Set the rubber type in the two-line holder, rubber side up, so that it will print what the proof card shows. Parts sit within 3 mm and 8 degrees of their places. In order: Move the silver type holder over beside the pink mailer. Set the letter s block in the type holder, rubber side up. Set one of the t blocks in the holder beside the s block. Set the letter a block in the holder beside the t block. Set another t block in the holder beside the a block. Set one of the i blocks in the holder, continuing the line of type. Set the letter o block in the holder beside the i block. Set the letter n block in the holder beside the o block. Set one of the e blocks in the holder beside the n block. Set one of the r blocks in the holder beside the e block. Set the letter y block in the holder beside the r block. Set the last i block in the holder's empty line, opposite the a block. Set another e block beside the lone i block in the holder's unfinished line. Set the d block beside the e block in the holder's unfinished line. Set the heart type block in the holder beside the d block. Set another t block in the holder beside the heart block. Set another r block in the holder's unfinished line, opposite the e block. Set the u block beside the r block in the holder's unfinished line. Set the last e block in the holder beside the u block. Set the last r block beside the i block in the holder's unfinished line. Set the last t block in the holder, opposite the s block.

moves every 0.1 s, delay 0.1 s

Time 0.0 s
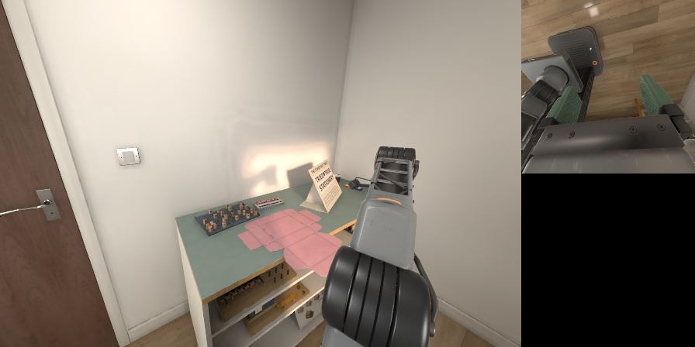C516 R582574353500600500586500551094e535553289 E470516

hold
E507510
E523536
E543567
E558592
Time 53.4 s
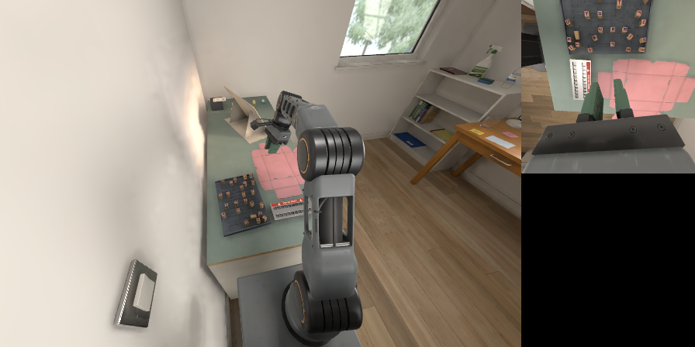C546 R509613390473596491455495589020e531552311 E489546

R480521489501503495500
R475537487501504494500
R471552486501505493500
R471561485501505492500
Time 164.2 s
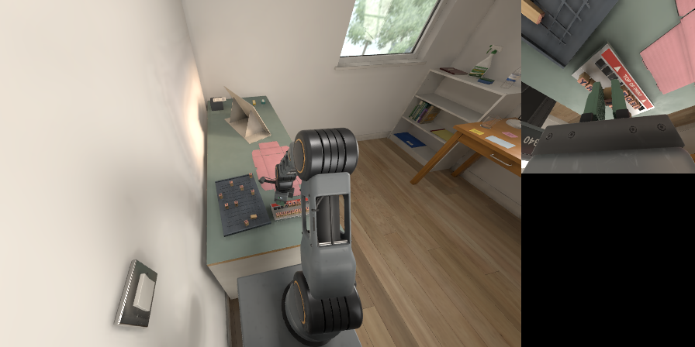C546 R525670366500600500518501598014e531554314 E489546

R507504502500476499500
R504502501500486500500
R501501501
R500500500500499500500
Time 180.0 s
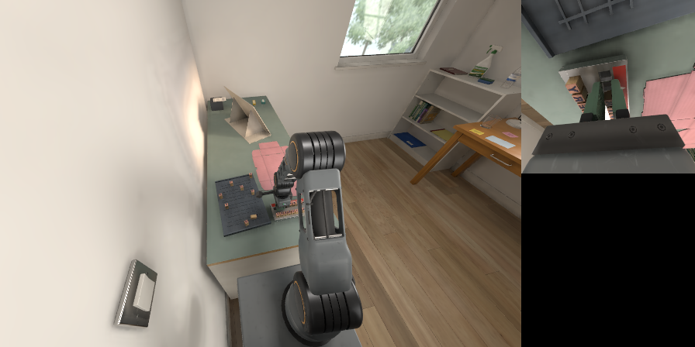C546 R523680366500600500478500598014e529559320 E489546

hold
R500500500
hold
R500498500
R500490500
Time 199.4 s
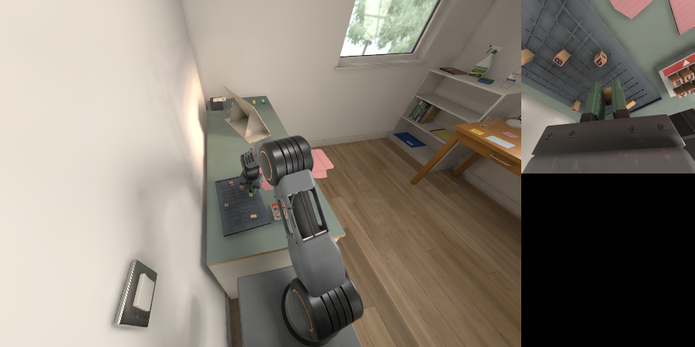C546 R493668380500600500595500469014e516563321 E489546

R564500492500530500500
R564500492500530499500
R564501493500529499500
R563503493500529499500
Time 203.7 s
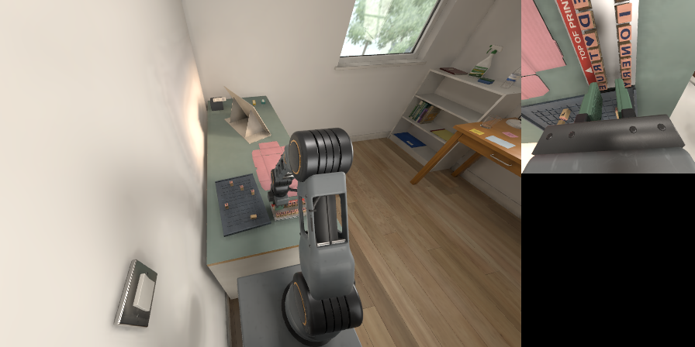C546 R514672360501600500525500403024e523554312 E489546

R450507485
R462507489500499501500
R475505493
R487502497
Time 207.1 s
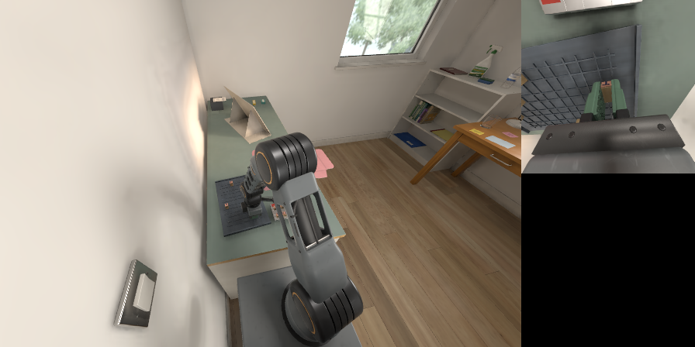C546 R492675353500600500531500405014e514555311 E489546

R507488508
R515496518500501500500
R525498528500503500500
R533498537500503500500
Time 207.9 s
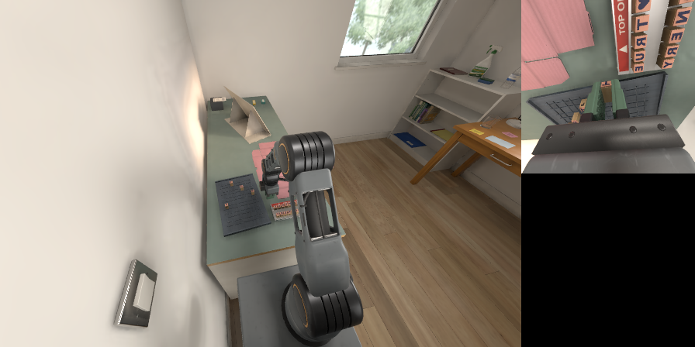C546 R515671381500600500523500403014e526562322 E489546

R544502549500504499500
R540502545500504499500
R535503540501503500500
R525502530501502500500
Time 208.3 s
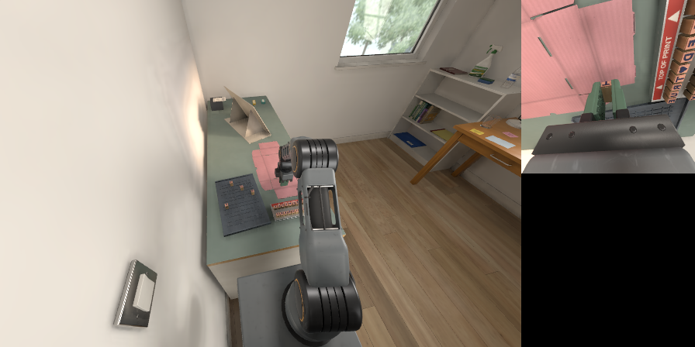C546 R531672399500600499518499402014e533571330 E489546

R516502519
R508509510
R503522504
R500526501
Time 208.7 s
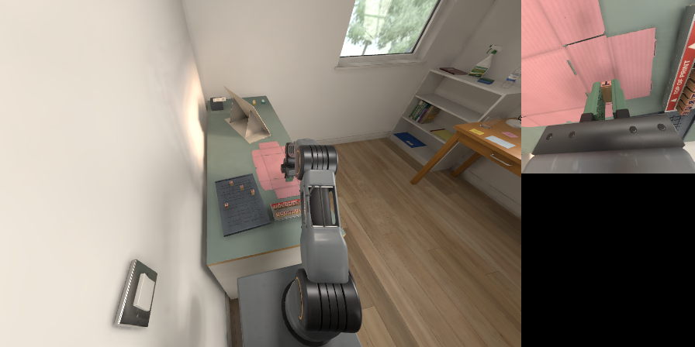C546 R537677407500600500517500401014e537581336 E489546

R499520500
R499510499
R500504499500501500500
hold
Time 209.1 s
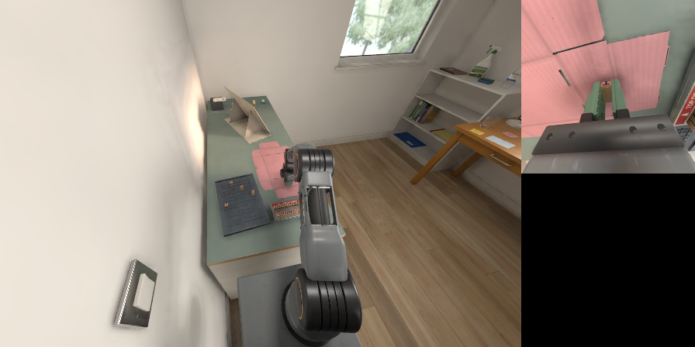C546 R537682407500600500517500401014e537584338 E489546

R500500500500500500500
hold
R500501500
R500504500
R500505500
R500505500
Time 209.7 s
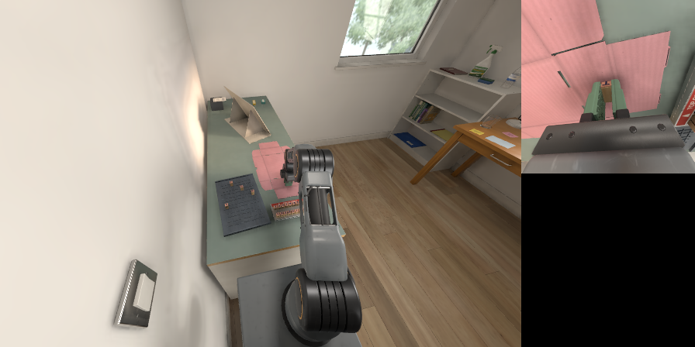C546 R537684407500600500516500401014e537585338 E489546

R500500500
hold
hold
hold
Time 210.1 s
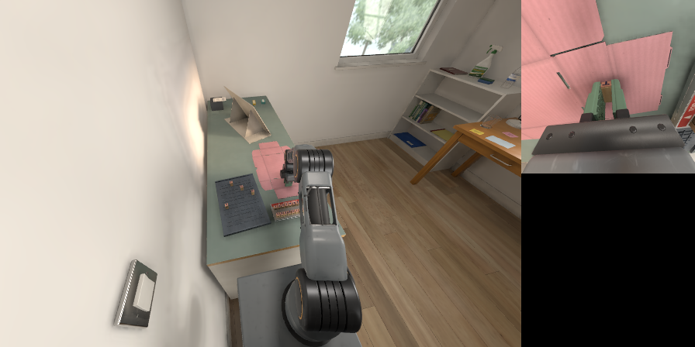C546 R537684407500600500516500401014e537585338 E489546

hold
hold
R500500500500500500514
hold
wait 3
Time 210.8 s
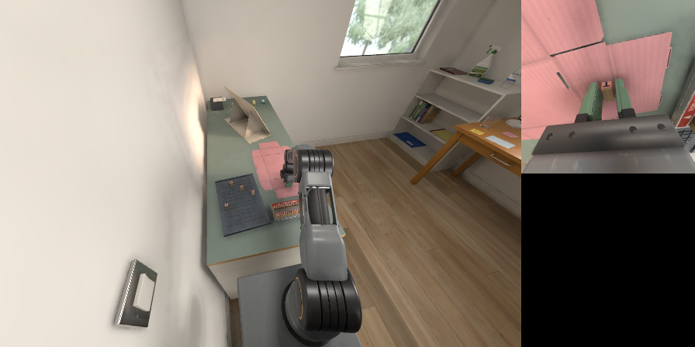C546 R537684407500600500516500401028e537585338 E489546

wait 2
R500496500
R500490500
R500481500
R500473500
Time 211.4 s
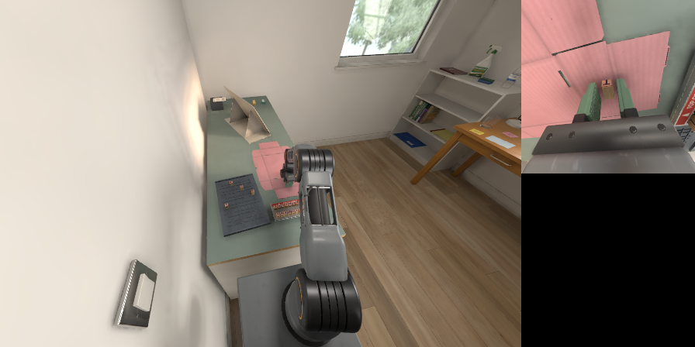C546 R537681406500600500516500401028e537582337 E489546

R500478500
R500491500
hold
hold
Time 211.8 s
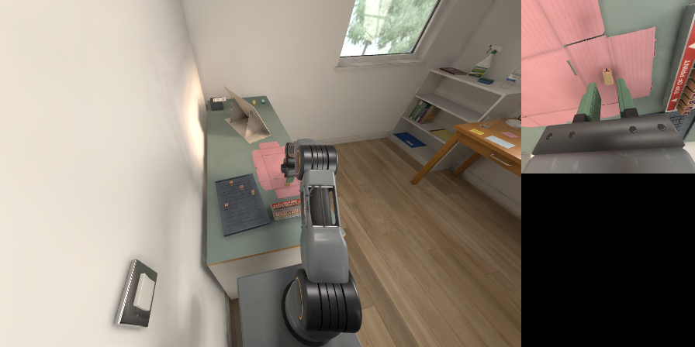C546 R537674406500600500516500401028e537579335 E489546

R500495500499500504503
R499490500499500509500
R500487500498500517500
R499488500496500526500
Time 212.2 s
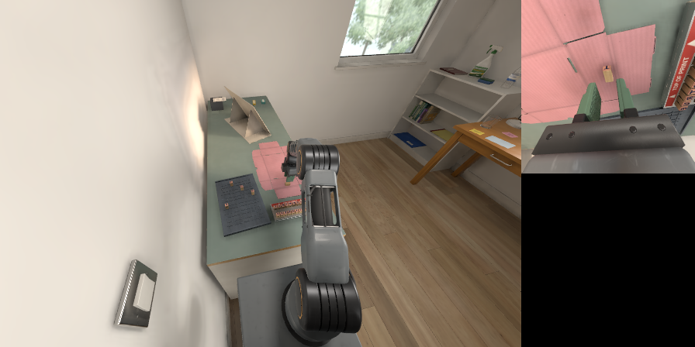C546 R537671406490600499516500401028e540578335 E489546

R499493500494500534503
R499498499494500539500
R499503499495500537500
R500507500496500531500
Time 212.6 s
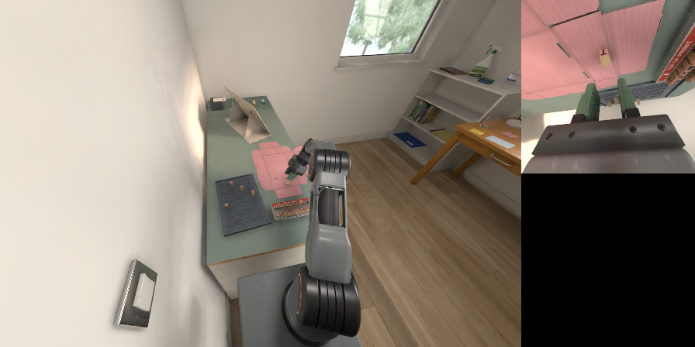C546 R536668406449585491516500401031e549586337 E489546

R500508500497500521500
R500507499498500513500
R500504499499500506500
hold
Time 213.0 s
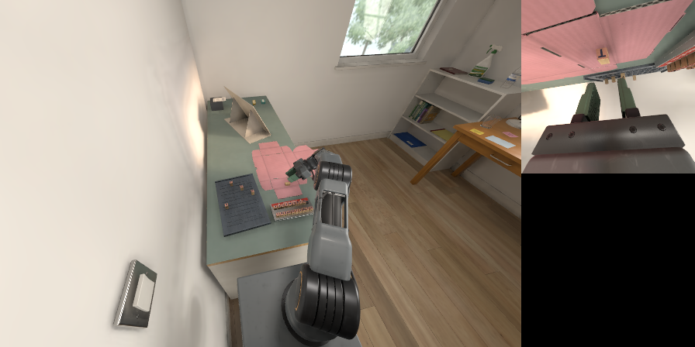C546 R536671406423562487516500401031e556601341 E489546

hold
R500500500500500500500
hold
R500503500
R500507500
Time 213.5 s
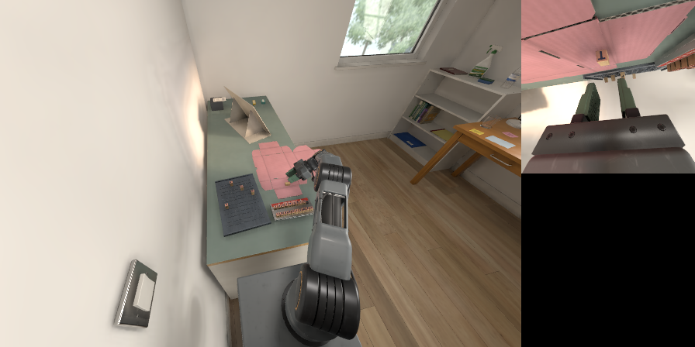C546 R536671406422562487516500401031e556601341 E489546

R500512500
R500515500
R500513500
R500509500
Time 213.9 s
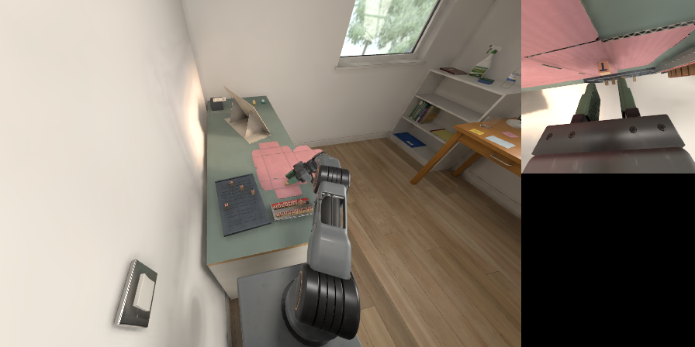C546 R536677406422562487517500401031e556606341 E489546

hold
hold
R500500500
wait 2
R500502500
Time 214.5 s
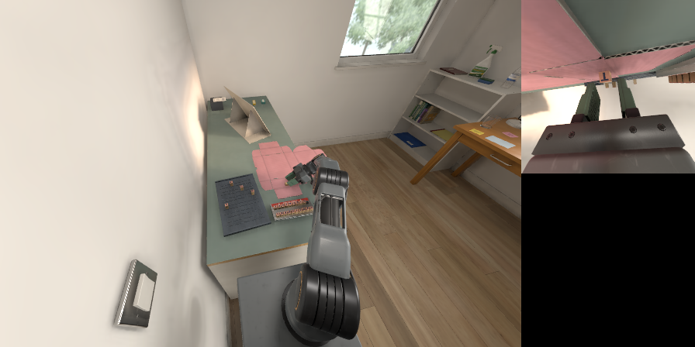C546 R536678406422562487516500401031e557607341 E489546

R500505500
R500506500
R500505500
R500505500
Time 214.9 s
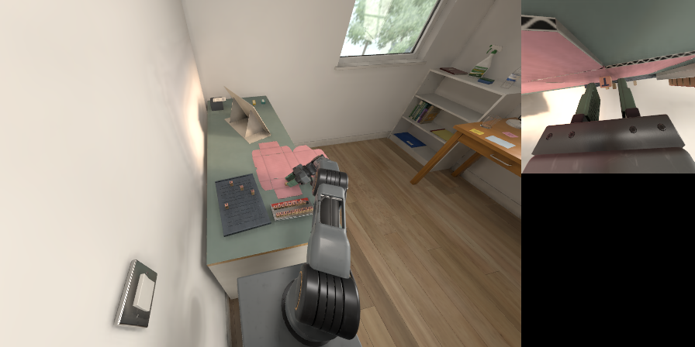C546 R536680406422562487517500401031e557609342 E489546

hold
hold
R500500500500500500478
hold
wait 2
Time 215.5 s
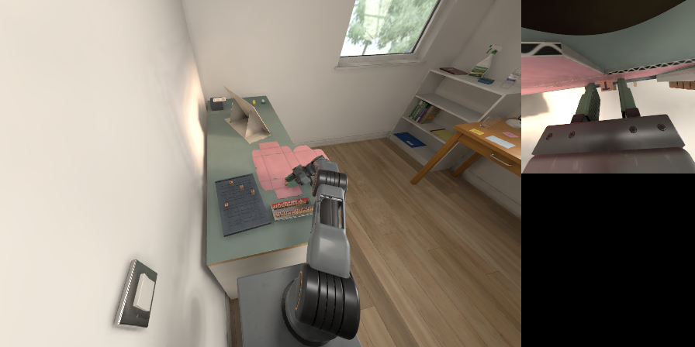C546 R536681407422562487516500401031e557609342 E489546

hold
hold
hold
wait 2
R500496500
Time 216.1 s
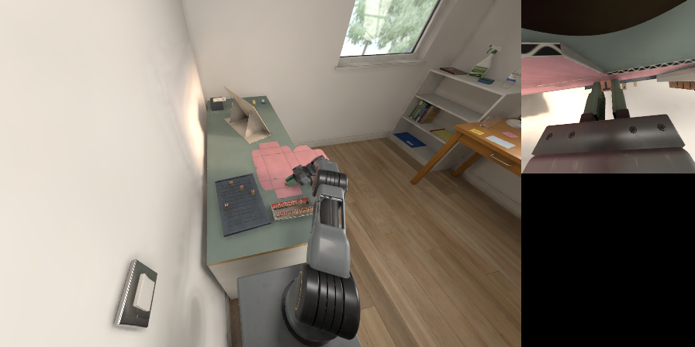C546 R536681407422562487516500401014e557609342 E489546

R500490500
R500481500
R500473500
R500475500500500498500
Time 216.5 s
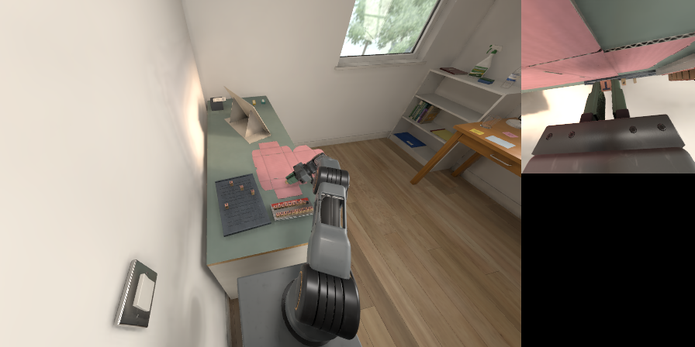C546 R536674406422562487516500401014e556603341 E489546

R500483500501500494500
R500489500502500487500
R501491500503500479500
R501495501504500473500
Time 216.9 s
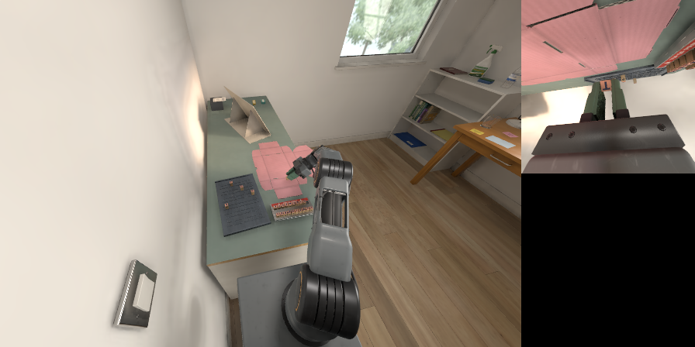C546 R537668406436576489516500401014e553591339 E489546

R501500501505500469500
R502503501505500466500
R503502500505500465500
R503501500505500466500
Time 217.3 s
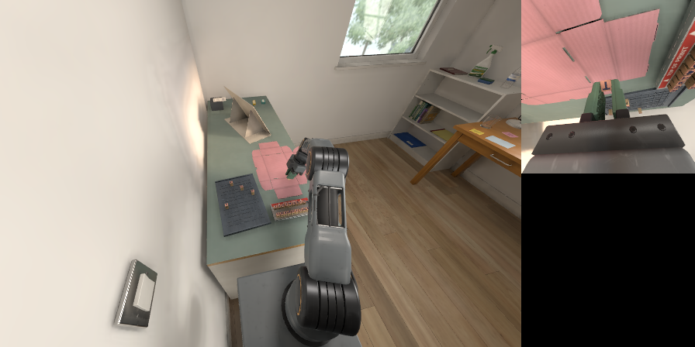C546 R538669407479598497516500401014e542579335 E489546

R503501501505500466500
R503504501505500466500
R503508500505500465500
R502511500504500468500
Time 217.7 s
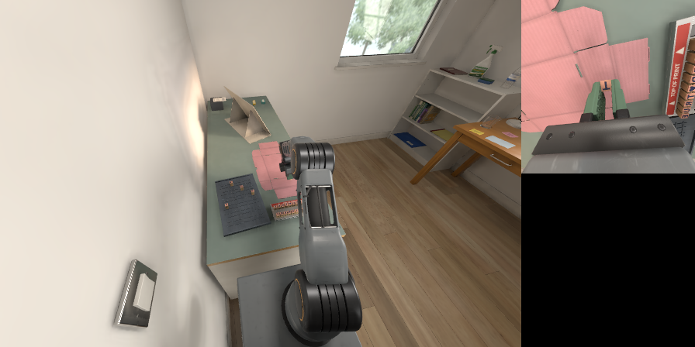C546 R539670407523597504517500401014e534576334 E489546

R502513500504501471500
R502511500503501478500
R501508500502500486500
R501509500501500493500
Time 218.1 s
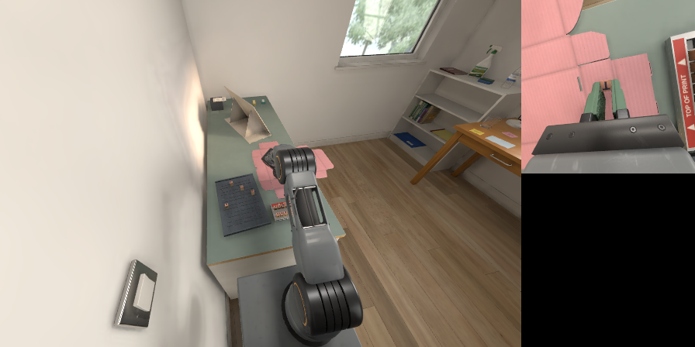C546 R540674407558581509516500401014e524582336 E489546

R500514500
R500515500
R500512499
R501506500
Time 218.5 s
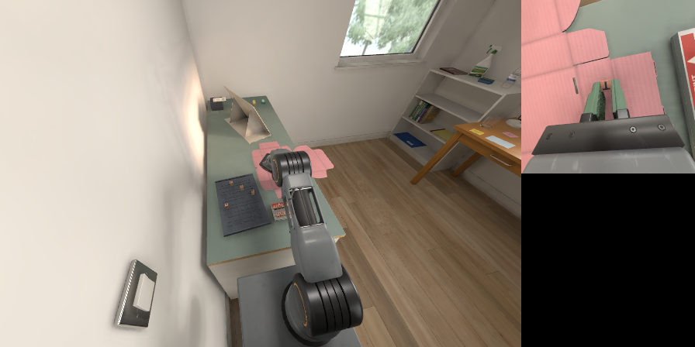C546 R539680407561579510516500401014e522588338 E489546

R501503500
R500501500
hold
hold
R500501500
